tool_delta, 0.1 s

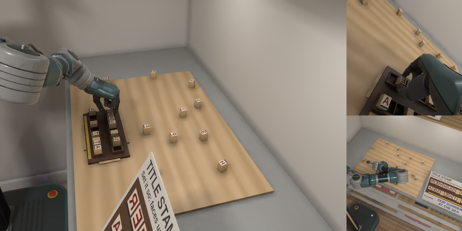R -205 597 864, 2 100 1, 96 -3 28, 8, tips 15 31 124, 16 63 125, 7 45 62, -10 43 56, -22 41 51. Base. Camera 643, 1 58 82, 100 -1 0

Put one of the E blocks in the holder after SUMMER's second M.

R500501500500500500492t500500500i500500500m500500500r500499500l500500500 B500500500
